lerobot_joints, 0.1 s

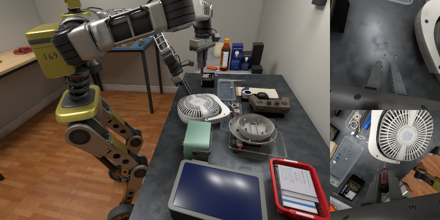R joints 103 18 -107 77 -75 80 122, 507 -66 958, 0 0 -100, -91 -41 0, 14. L joints 89 19 -127 97 50 -40 -106, 478 32 774, 40 -23 -89, -50 -87 0, 16. Torso joints 396. Base. Camera 184 -796 1271, 15 81 -57, 97 -24 -8
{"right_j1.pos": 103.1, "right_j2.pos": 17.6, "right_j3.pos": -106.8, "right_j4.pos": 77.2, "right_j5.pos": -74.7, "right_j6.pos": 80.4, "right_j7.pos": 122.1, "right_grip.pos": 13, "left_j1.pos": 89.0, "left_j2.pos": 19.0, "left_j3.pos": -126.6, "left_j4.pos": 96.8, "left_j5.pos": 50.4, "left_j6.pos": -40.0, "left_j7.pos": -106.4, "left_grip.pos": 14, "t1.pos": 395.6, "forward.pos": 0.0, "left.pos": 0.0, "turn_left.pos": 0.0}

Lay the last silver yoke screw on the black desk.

{"right_j1.pos": 104.0, "right_j2.pos": 19.4, "right_j3.pos": -108.4, "right_j4.pos": 77.2, "right_j5.pos": -73.9, "right_j6.pos": 79.8, "right_j7.pos": 141.8, "right_grip.pos": 0, "left_j1.pos": 88.0, "left_j2.pos": 25.5, "left_j3.pos": -122.9, "left_j4.pos": 106.0, "left_j5.pos": 31.8, "left_j6.pos": -44.5, "left_j7.pos": -95.8, "left_grip.pos": 14, "t1.pos": 395.6, "forward.pos": 0.1, "left.pos": 0.0, "turn_left.pos": 0.0}
